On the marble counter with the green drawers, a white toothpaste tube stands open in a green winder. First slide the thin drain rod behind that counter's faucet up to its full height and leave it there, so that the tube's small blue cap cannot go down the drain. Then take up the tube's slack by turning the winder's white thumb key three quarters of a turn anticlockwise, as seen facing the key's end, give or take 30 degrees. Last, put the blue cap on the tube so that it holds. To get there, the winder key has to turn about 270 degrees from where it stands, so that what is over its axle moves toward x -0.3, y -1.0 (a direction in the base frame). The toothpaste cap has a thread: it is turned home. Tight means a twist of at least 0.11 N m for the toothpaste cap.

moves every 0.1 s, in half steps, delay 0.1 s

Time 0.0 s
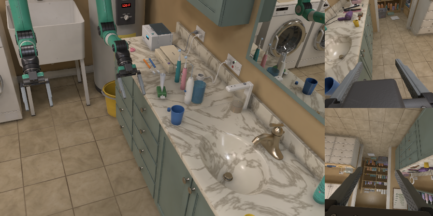C539 R389708494532554422592500538080e347686597 L482716532532554422408500462080e439687636

hold
R500494500 L500494500
R500482500e500482500 L500482500e500482500
R500462500e500464500 L500462500e500464500
R500444500e500448500 L500444500e500448500
R500434500e500442498 L500432500e500442500
R500434500e500440498 L500434500e500442500
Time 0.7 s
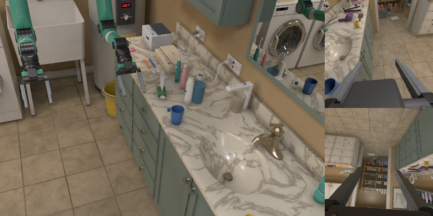C539 R389704494532554422592500538080e347682597 L482711532532554422408500462080e439683636

R500436500e500440498 L500436500e500440500
R500442500e500440500 L500442500e500440500
R500452500e498440502 L500452500e500440500
R500470500e498458502 Le500456500
L500486500
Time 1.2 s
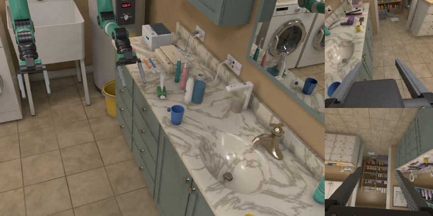C539 R389692494532554422592500538080e347671597 L482699532532554422408500462080e439672636

hold
hold
hold
hold
B503502501
B509505502
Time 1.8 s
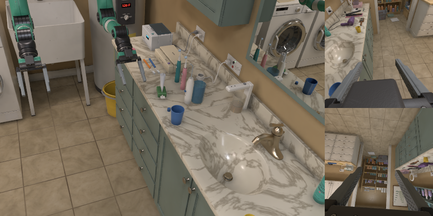C539 R389690494532554422592500538080e347668597 L482698532532554422408500462080e439668636

B516508503
B522512505
B528516507
B535519508
B541522509
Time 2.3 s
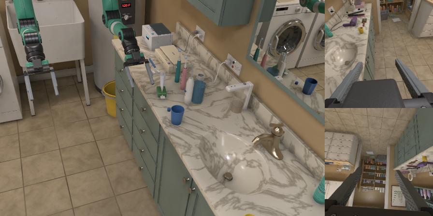C539 R401690487533554423592500540080e355668591 L493698527534554423408500460080e446668631

B545525510
B550528512
B554530512
B558532513
B561534514
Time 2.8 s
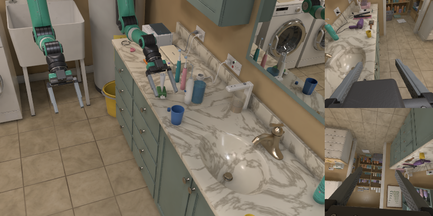C539 R433690468537554424590500544080e384668569 L523698512537554424410500456080e473668613

B564535515
B565536515
B566537515
B567538516
B568538516
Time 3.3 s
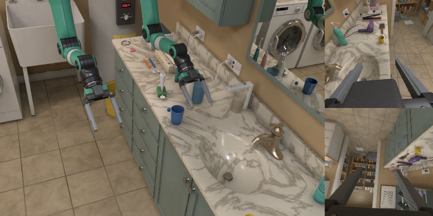C539 R472690448541554426588500548080e418668545 L559698496541554426413500451080e505668595

B567537515
B565536515
B563535514
B561534514
B557532513
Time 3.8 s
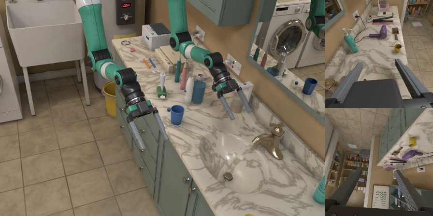C539 R508690431544554428585500552080e446668528 L593697483544554428415500447080e531668581

B553530513
B549527511
B545524510
B539521509
B533519508
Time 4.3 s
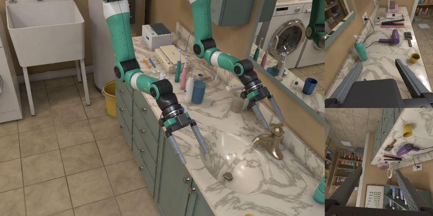C539 R540690418547554430583500556080e475668512 L623697474547554430417500444080e557668568

B527515506
B521512505
B515508503
B508504502
hold
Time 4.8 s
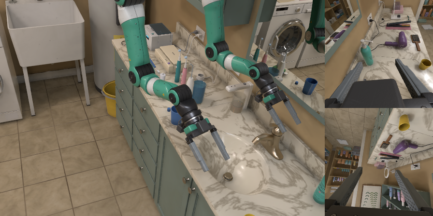C539 R555690413548554431582500557080e490668504 L636697470549554431418500442080e571668563

hold
hold
hold
L509506513500496502500
L519514530498490502495
L535530562495480505500
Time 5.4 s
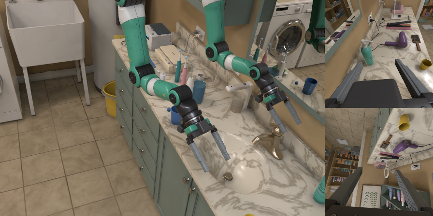C539 R554690413548554431582500558080e490668504 L637698472549554432419499441076e571669563

L548544590493472509494
L557554615488464517500
L560560628485460522494
L555564633481456528500
L549564631476454533494
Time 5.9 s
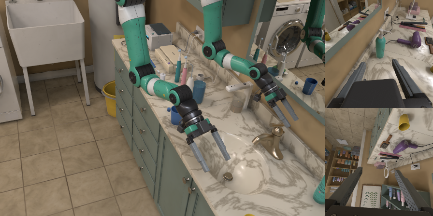C539 R554690413549554431582500558080e490668504 L647708492557555439434486426064e568671572

L540562622471456539500
L533556611467458542494
L525550596465460544500
L518546585462462546495
L511544576460462548500
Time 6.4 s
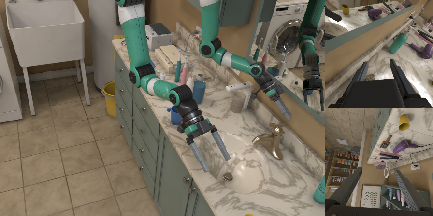C539 R554690413549554431582500558080e490668504 L653718512558559443464455418047e565672577

L506542571460462548494
L496544570462462548500
L490548569464462548496
L480552566468462547500
L476552564471464545500
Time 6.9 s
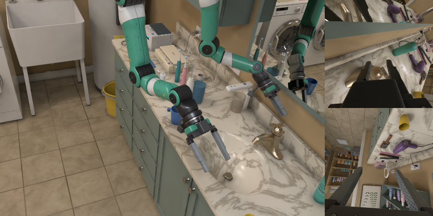C539 R554690413549554431582500558080e490668504 L653727526553562442502430428037e564672580

L476546552478470536500
L479536540485478526500
L485522522
L493512511497494508500
hold
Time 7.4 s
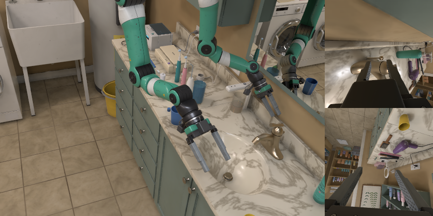C539 R554690413548554431582500558080e490668504 L649734533550564442524425438037e562672581

hold
hold
L505504493504500504497
L510510485507502507495
L518518468516504514500
L525528457522508519500
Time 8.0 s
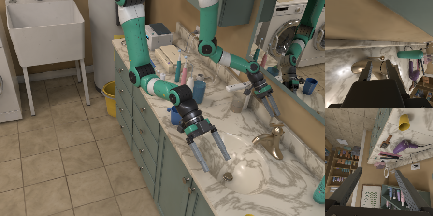C539 R554690413548554431582500558080e490668504 L650735532549567444526427437032e565672580

L530534447528508521500
L531538445529508524497
L526538451528506521500
L521536458526506519500
L518536466524504517500
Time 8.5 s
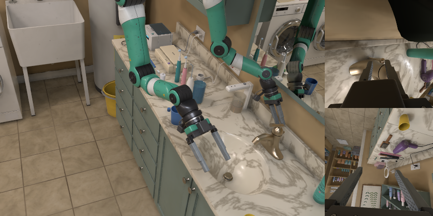C539 R554690413548554431582500558080e490668504 L655741523536581454532443424029e582667571

L515532472520504514500
L511526477517502510500
L506518485511502507500
hold
L502504496504500502500
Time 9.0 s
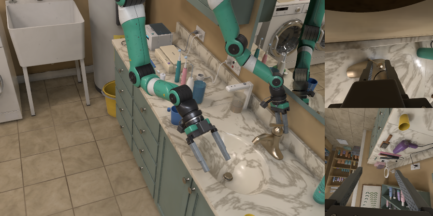C539 R554690413548554431582500558080e490668504 L657747518528589463534455417029e593661564

hold
L500500498502500500471
L500500500
hold
hold
